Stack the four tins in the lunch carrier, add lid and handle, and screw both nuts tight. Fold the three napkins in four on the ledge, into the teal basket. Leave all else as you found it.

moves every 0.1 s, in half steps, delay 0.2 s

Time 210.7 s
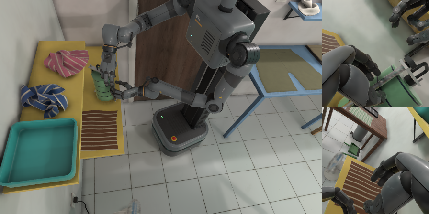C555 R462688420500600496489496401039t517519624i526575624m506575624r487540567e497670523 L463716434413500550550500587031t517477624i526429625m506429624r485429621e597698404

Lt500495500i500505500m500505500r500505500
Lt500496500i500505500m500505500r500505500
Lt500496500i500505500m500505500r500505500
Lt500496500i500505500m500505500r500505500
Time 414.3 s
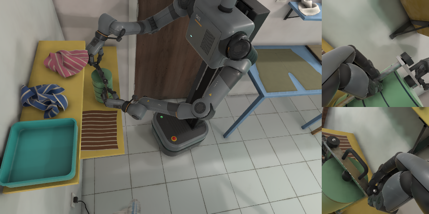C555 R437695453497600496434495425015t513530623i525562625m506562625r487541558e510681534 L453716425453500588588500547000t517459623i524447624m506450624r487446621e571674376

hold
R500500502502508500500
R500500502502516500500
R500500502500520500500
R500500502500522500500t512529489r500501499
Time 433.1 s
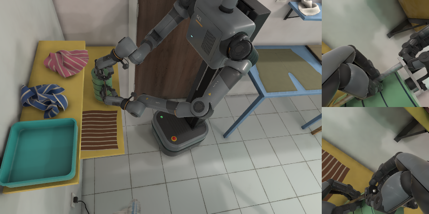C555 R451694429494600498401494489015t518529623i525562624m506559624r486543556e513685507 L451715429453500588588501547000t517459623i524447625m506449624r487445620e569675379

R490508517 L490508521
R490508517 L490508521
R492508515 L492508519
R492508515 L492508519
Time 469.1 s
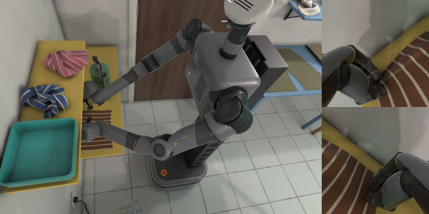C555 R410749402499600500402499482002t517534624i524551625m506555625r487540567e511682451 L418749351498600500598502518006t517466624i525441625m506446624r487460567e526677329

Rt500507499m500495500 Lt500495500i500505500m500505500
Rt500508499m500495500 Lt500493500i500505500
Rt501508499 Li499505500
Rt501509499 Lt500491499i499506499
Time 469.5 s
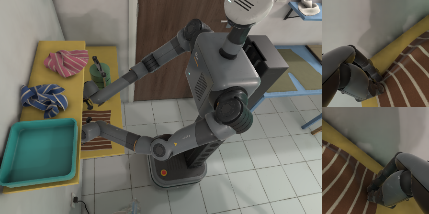C555 R410749402499600500402499482000t516537624i523547624m506550625r487540567e511682451 L418748351498600500598502518000t517463624i524446625m506450625r487460567e526677329

Rt501511497i500498499m500497498 Lt501489497m500505498
Rt503521492i499492497m500492495r500500498 Lt502477492i499511496m500511495r500500498
Rt505531486i499487494m500487492r500500497 Lt504467485i499516493m500516491r500500497
Rt505534484i499485493m500486492r500500497 Lt505464483i499518492m500517490
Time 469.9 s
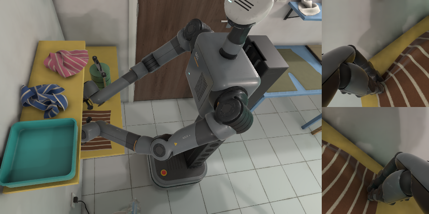C555 R410749402499600500402499482000t516539625i524548624m506547624r487540566e511682451 L418748351498600500598502518000t517462625i524448626m506451626r487460566e526677329

Rr500500497 Lr500500497
Rm500487492r500500497 Lm500515490r500500497
Rr500500497 Lr500500497
Rr500500497 Lr500500497
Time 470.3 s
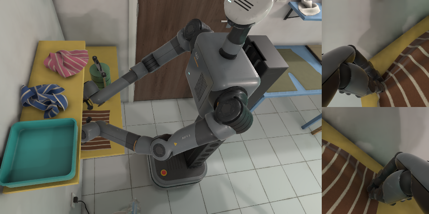C555 R410749402499600500402499482000t515542624i524548624m506546624r487540562e511682451 L418748351498600500598502518000t517461625i524447626m506452625r487460562e526677329

Rr500500497 Lr500500497
hold
Rr500501498 L500508498r500499498
hold
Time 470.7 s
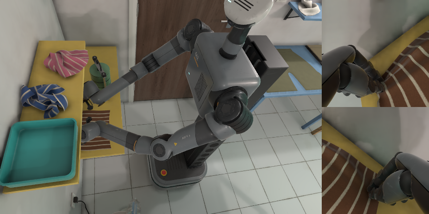C555 R410749402499600500402499482000t515542624i524548624m506546624r487540559e511682451 L418748351498600500598502518000t517461625i524447626m506452625r487460559e526677329

Rr500501499 Lr500499499
R498506502r500501499 Lr500499499
Rr500501499 Lr500499499
Rr500501499 Lr500499499
Lr500499499
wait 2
R498502502t505526488i499489495m500491494r500500501 L500506498
R498498502t502504497i500505500m500510501r500499504 L500504498
R498496502t502483500i502526502m500529503r500498508
R498492500t501473500i503532501m500534502r500500507 L502502498
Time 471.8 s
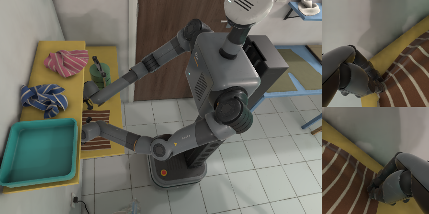C555 R410749402499600500402499482000t515542624i524549624m506546624r486543557e511682451 L418748351498600500598502518000t517461625i524447626m506452625r486457556e526677329

R498490500t500472501i502521500m500523499r500500506 L502500498
R498490500i501511499m500510498r500499503 L500498498
R494492497i500504499
R492494497r500499501 L500498500
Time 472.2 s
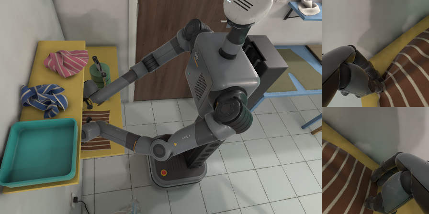C555 R410748403499600500402499482045t517517624i526578626m506579625r487541565e511682452 L418748351498600500598502518000t517461625i524447626m506453625r486457556e526678328

R490496497 L500496500e499498492
R490496499500500498500 Le499496492
R488494497 L500496500
R488494497
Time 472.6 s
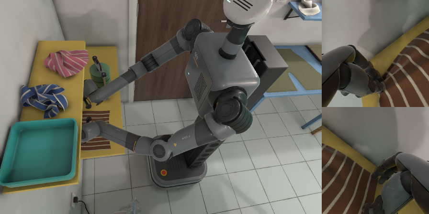C555 R409747402499600500402499482052t516513624i527581625m506581625r487540567e509681451 L418748351498600500598502518000t517461625i524447626m506453625r486457556e526678327

L500498500
hold
hold
hold
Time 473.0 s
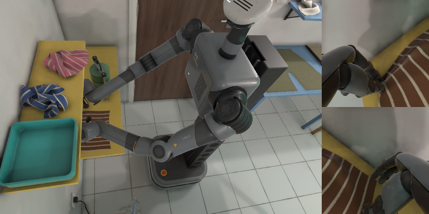C555 R407746402500600500402500481052t516512624i527581625m506581625r487540567e508680449 L418747351498600500598502518000t517461625i524447626m506453625r486457556e526677327

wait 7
R498504496t501503500i500499500m500499500
R499508492t501508499i500497499m500496499r500500499
R499510488500500498500t500503500i500499500m500499500r500500499
R499510490t500499500i500499500m500499500r500501500
R499508494r500500501
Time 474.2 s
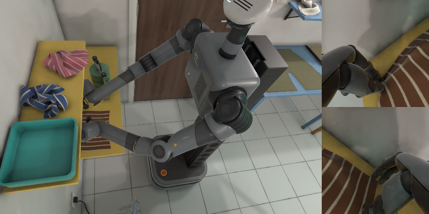C555 R406747401500600500402500481045t517517623i526579624m506579624r487540566e507679447 L418747351498600500598502518000t517461625i524447626m506453625r486457556e526677327

R500506498
R500504500
R500506500
R500504500
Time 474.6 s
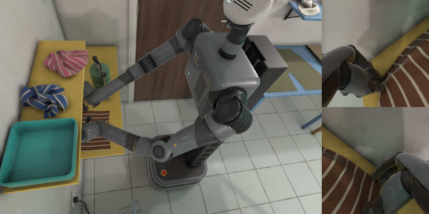C555 R406748399501600500402501481048t517515623i526579625m506579625r487540567e507679445 L418747351498600500598502518000t517461625i524447626m506453625r486457556e526677327

R500504500
hold
Rm500501500
hold
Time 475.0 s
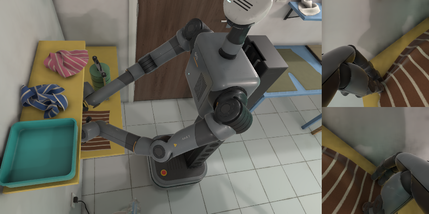C555 R406749399500600500402500481048t517514623i526579625m506578624r487540567e506679445 L418747351498600500598502518000t517461625i524447626m506453625r486457556e526677327

hold
hold
R502504500
hold
hold
Rt500505500i500495500m500495500
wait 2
R500504502t500504500i500495500m500495500
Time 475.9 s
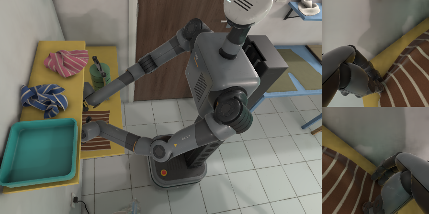C555 R406749399500600500402500481042t517517623i526576625m506576624r487540567e507679445 L418747351498600500598502518000t517461625i524447626m506453625r486457556e526677327

Rt500504500i500495500
Rt500504500i500495500m500495500
Rt500504500i500495500m500495500
Rt500504500i500495500
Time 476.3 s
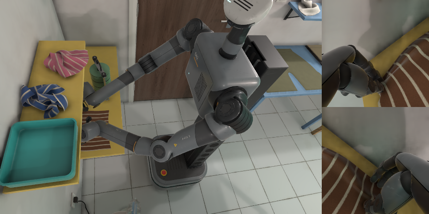C555 R406749399500600500402500481034t516520624i526571625m506570624r487540567e506679445 L418747351498600500598502518000t517461625i524447626m506453625r486457556e526677327

Rt500505500i500495500m500495500
Rt500505500i500495500m500495500
Rt500505500i500495500m500495500
Rt500505500i499495500m500495500
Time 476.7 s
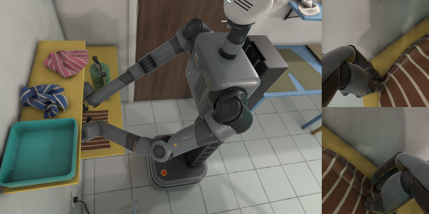C555 R406749399500600500402500481026t516524624i525566625m506565624r487540567e506679445 L418747351498600500598502518000t517461625i524447626m506453625r486457556e526677327

Rt501505500i499495500m500495500
Rt501506500i499494500m500495500
Rt500506500i499494500m500495500
Rt500506500i499494500m500495500
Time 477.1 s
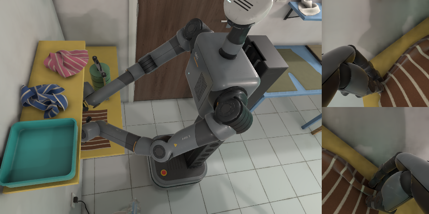C555 R406749399500600500402500481013t517529624i525559625m506558625r487540567e506679445 L418747351498600500598502518000t517461625i524447626m506453625r486457556e526677327

Rt500506500i499494500m500495500
Rt500506499i499494499m500495500
Rt500507500i499493499m500495500
Rt500506500m500495500
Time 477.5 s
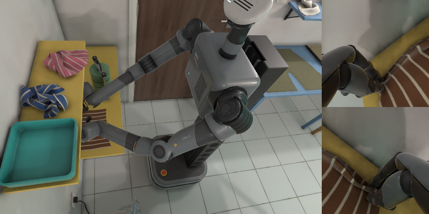C555 R406749399500600500402500481000t516535624i524552625m506552625r487540567e506679445 L418747351498600500598502518000t517461625i524447626m506453625r486457556e526677327

Rt501504499i500497499m500498499r500500499
Rt501510497i499493498m500495498r500500498
Rt501513496i499491497m500494497r500500497
Rr500500497
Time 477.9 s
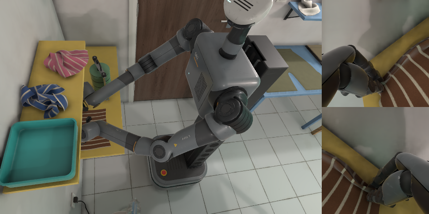C555 R406749399500600500402500481000t516536625i524552625m506550625r487540566e506679445 L418747351498600500598502518000t517461625i524447626m506453625r486457556e526677327

Rr500500497
Rr500500497
Rr500500497
Rr500500497
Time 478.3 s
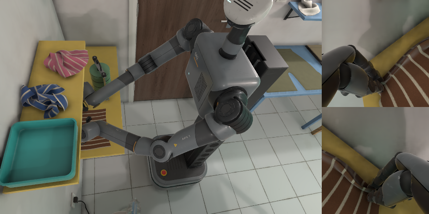C555 R406749399500600500402500481000t516536625i524551625m506550625r487540562e506679445 L418747351498600500598502518000t517461625i524447626m506453625r486457556e526677327

Rr500500497
hold
Rr500501498
hold
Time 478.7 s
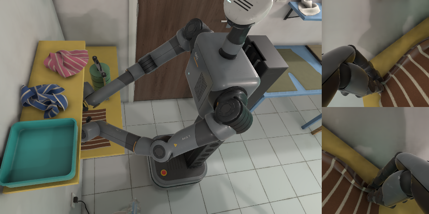C555 R406749399500600500402500481000t516536625i524551625m506550625r487540559e506679445 L418747351498600500598502518000t517461625i524447626m506453625r486457556e526677327

hold
Rr500501499
hold
Rr500501499
Rr500501499
Rt503520493i499489495m500491495r500500501
R502504502t504529488i499484493m500487492
Rt505533485i499482492m500485491r500500501
hold
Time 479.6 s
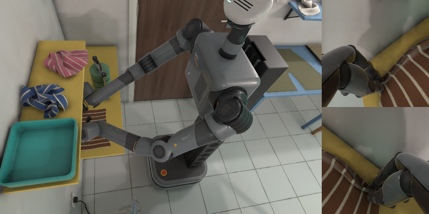C555 R406749399500600500402500481000t516537624i524550625m506549625r486542557e506679445 L418747351498600500598502518000t517461625i524447626m506453625r486457556e526677327

R500502502r500501499
hold
hold
Rt505533485
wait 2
R502496502 L502492500
R502488502 L502486500
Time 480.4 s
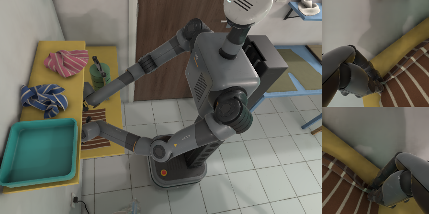C555 R406749399500600500402500481000t516537624i524550625m506549625r486543557e507679445 L418747351498600500598502518000t517461625i524447626m506453625r486457556e526677327

R502482502 L502484500
R502482500 L504484500
R502484502 L506482499500500502500
R504482502 L508480499
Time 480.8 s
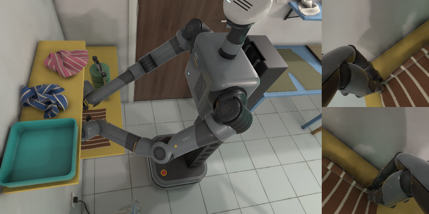C555 R407746400500600500402500481000t516537624i524550625m506549625r486543557e507679447 L419744351498600500598502518000t517461625i524447626m506453625r486457556e527678325

R510478503500500502500e508506525 L510478501498500502500
R514474503500500504500e513508529 L512476501
R516472504499500506500e515510528 L512478501500500502500
R518472504 L512478499
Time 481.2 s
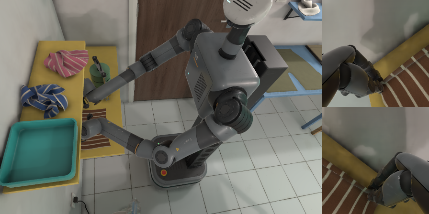C555 R408742400499600500402499482000t516537624i524550625m506549625r486543557e509681452 L421739351497600499598504518000t517461625i524447626m506453625r486457556e529679322

R518472504500500504500 L512478499500500502500
R516474504500500504500 L512478501500500502500
R510486503 L508488501
hold
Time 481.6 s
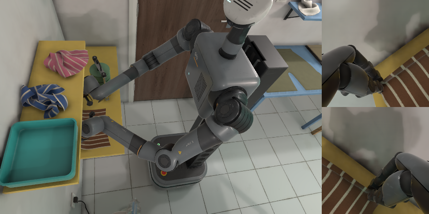C555 R412736401495600499402495482000t516537624i524550625m506549625r486543557e512683457 L423735351495600499598505518000t517461625i524447626m506453625r486457556e532680319

hold
hold
hold
hold
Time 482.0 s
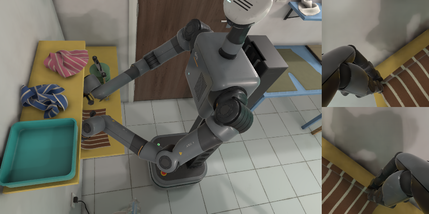C555 R412735401495600499402495482000t516537624i524550625m506549625r486543557e512683457 L423734351495600499598505518000t517461625i524447626m506453625r486457556e532680318

hold
R516490504498500504500 L514492501500500504500
R529482507497500508500 L528484503497500508500
R539478508499500510500 L536480504497500510500
R539480508499500510500 L536480502499500510500
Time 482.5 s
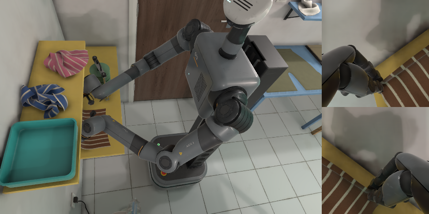C555 R414734402493600498402493482000t516537624i524550625m506549625r486543557e516685460 L425733352493600499598507518000t517461625i524447626m506453625r486457556e535682317

R539490508499500510500 L538490502499500510500
R539498508499500510500 L540498502497500510500e538516478
R541502510499500510500 L542502504497500510500e538514480
R543504510499500512500 L542504504497500512500
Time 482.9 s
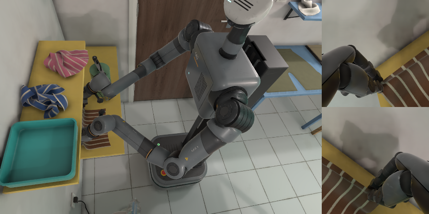C555 R422730403486599497403485482000t516537624i524550625m506549625r486543557e524689466 L433730353485599498597515518000t517461625i524447626m506453625r486457556e543685312

R543512510499500512500 L542512502497500512500m500514491
R541522510497500512500 L542522502497500512500
R539528510499500512500 L540528502499500510500
R537530510499500510500 L538530500499498510500
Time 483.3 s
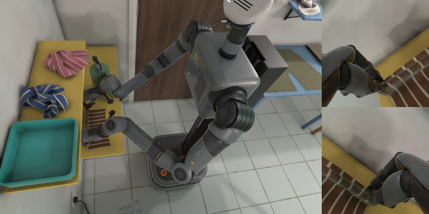C555 R431732405477597496404477482000t516537624i524550625m506549625r486543557e535692470 L441731355477597496596524517000t517461625i524447626m506453625r486457556e552689310

R531530509499500508500 L532528499497498510500
R525530509499500508500 L526532499497500508500
R521532508499500508500e530506503 L522532500497500506500
R519532508499500506500 L520530498497500506500
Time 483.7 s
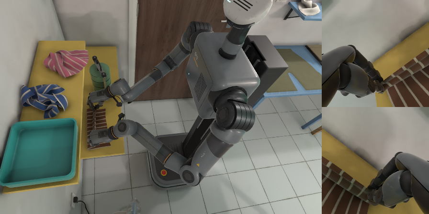C555 R438737406470595494406470483000t516537624i524550625m506549625r486543557e545695471 L449737356470595495594531517000t517461625i524447626m506453625r486457556e560692310

R511520507500500504500 L512520497
R506508505
hold
hold
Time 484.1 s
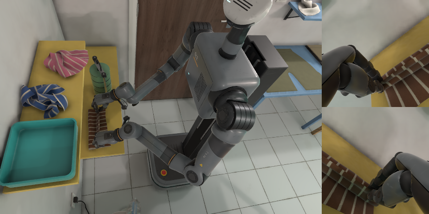C555 R441742407467594493408466483000t516537624i524550625m506549625r486543557e548696471 L452741356466594494593534516000t517461625i524447626m506453625r486457556e563693311

hold
hold
hold
hold
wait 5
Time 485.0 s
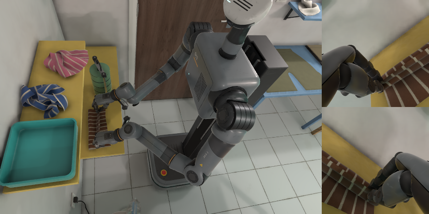C555 R442742407466594493408466483000t516537624i524550625m506549625r486543557e549696471 L452741356466594494593534516000t517461625i524447626m506453625r486457556e563693311

hold
R498502504
hold
hold
hold
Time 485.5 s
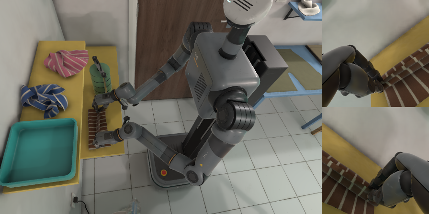C555 R442742407466594493408466483000t516537624i524550625m506549625r486543557e549696471 L452741356466594494593534516000t517461625i524447626m506453625r486457556e563693311

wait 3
R484488502503500494500 L488488495500498496500
R472474501503500490500 L479476494501498490500e473490493
R466468503503500488500 L472470495501500488500
R466470503503500486500 L472470495501500486500
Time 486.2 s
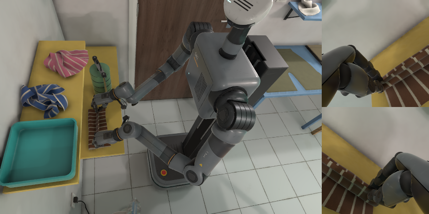C555 R439739407469595494407469483000t516537624i524550625m506549625r486543557e545695471 L450739356469595495593531517000t517461625i524447626m506453625r486457556e560692311

R466468501503500486500 L474466497501500486500
R466468501503500486500 L474468497501500486500
R462474500503500486500 L472474495501500486500
R458482498503500486500 L468482495501500486500
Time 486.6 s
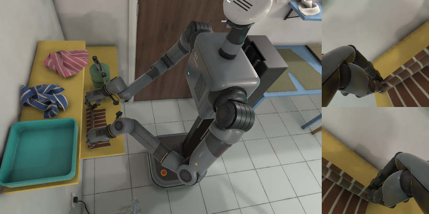C555 R432733406479598496404478482000t516537624i524550625m506549625r486543557e534692471 L445732356478598497596522517000t517461625i524447626m506453625r486457556e553690311

R456486498503500486500 L464486494501500486500
R458490498503500486500 L466488495501500486500
R464500500503500488500 L471498493501500488500
R468512501501500492500 L473510493501500490500
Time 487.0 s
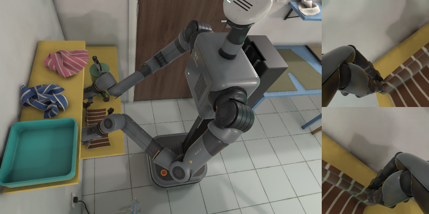C555 R424730405489599498402488482000t516537624i524550625m506549625r486543557e524688467 L438729356488599498598512518000t517461625i524447626m506453625r486457556e545687313

R470520499501500494500 L474518495501500492500
R474520499503500494500 L479518494501500494500
R496516504 L496516498
R517510508500500500500 L516512500
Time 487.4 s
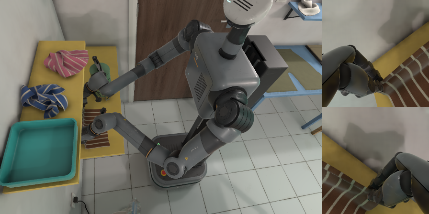C555 R418733404494600499402494482000t516537624i524550625m506549625r486543557e518686463 L433732355494600499598506518000t517461625i524447626m506453625r486457556e539684315

R529508511 L530510503500500502500e521508488
R531508511500500502500 L532510503
R531516511e526508521 L532518503498500502500
R531522509500500502500e528510519 L532522503498500502500
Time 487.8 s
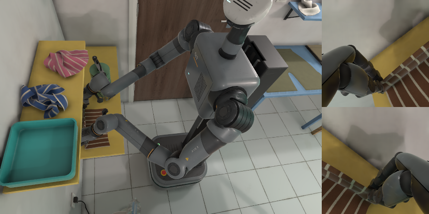C555 R423735406493600498402493482000t516537624i524550625m506549625r486543557e522688465 L438734356493600499598507518000t517461625i524447626m506453625r486457556e543686314

R533524509e530512517 L536526504500500502500
R535526510500500502500e533512515 L536526504500500502500
R531522509e529508511 L532524501
R527524509e525506509 L528524501
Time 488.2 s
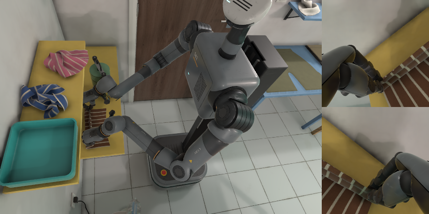C555 R430739407492600498402492482000t516537624i524550625m506549625r486543557e527690468 L444739357492600499598508517000t517461625i524447626m506453625r486457556e548688313

R523524506e521506506 L526526501
R521524508e520506506 L524526500
R514514505e512504505 L516516498
R506506505502500500500
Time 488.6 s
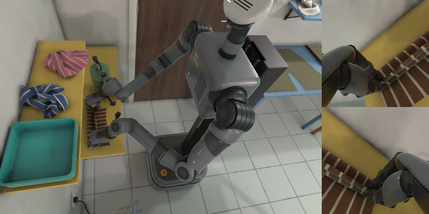C555 R436744408492600498402491482000t516537624i524550625m506549625r486543557e534692470 L451744359491600499598509517000t517461625i524447626m506453625r486457556e554691313

L500502496
hold
Rt505532485 Lt504466484
Rt503520492i499494497m500496496r500499502 Lt502479491i499507497m500503496r500501502
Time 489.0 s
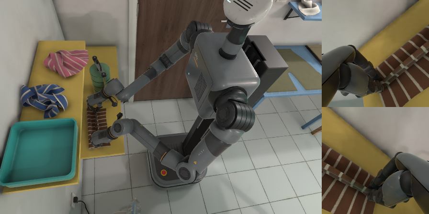C555 R437745408491600498402491482000t516537624i524550625m506549625r486543557e534692471 L452745359491600499598509517000t517461625i524447626m506453625r486457556e554691313

Rt501496498i501513501m500514500r500498506 Lt500505498i501488501m500484500r500501505
Rt501480500i502524501m500526501r500499507 Lt500522499i502478500m500473501r500502509
Rt501475500i503527499m500524500r500499506 Lt499527499i502479499m500475500r500501508
Ri502518499m500518500r500499505 Lt500522500m500482500
